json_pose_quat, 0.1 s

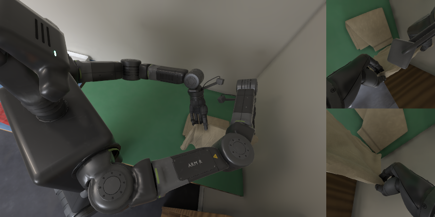R 540 -382 301, -48 -82 -31, 46 7 -88, 5, tips 17 36 124, 20 56 126, 4 56 125, -12 51 122, -28 83 109. L 424 -236 301, -48 -82 -32, -46 -7 88, 5, tips 16 -36 124, 20 -56 126, 4 -55 125, -13 -52 123, -28 -51 109. Base. Camera 46 -294 885, 42 35 -84, 76 -64 11
{"right": {"position": [0.540, -0.382, 0.301], "rotation": [0.046, -0.352, -0.730, 0.584], "gripper": 0.005, "thumb": [0.017, 0.036, 0.124], "index": [0.020, 0.056, 0.126], "middle": [0.004, 0.056, 0.125], "ring": [-0.012, 0.051, 0.122], "little": [-0.028, 0.083, 0.109]}, "left": {"position": [0.424, -0.236, 0.301], "rotation": [0.583, 0.731, -0.352, -0.045], "gripper": 0.005, "thumb": [0.016, -0.036, 0.124], "index": [0.020, -0.056, 0.126], "middle": [0.004, -0.055, 0.125], "ring": [-0.013, -0.052, 0.123], "little": [-0.028, -0.051, 0.109]}, "base": [0.000, 0.000, 0.000]}

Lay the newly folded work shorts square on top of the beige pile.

{"right": {"position": [0.541, -0.382, 0.301], "rotation": [0.045, -0.352, -0.730, 0.585], "gripper": 0.000, "thumb": [0.016, 0.047, 0.121], "index": [0.020, 0.049, 0.123], "middle": [0.004, 0.053, 0.124], "ring": [-0.012, 0.050, 0.121], "little": [-0.028, 0.084, 0.109]}, "left": {"position": [0.425, -0.235, 0.301], "gripper": 0.000, "thumb": [0.018, -0.062, 0.114], "index": [0.020, -0.040, 0.119], "middle": [0.004, -0.048, 0.121], "ring": [-0.013, -0.050, 0.122]}, "base": [0.006, -0.002, -0.006]}
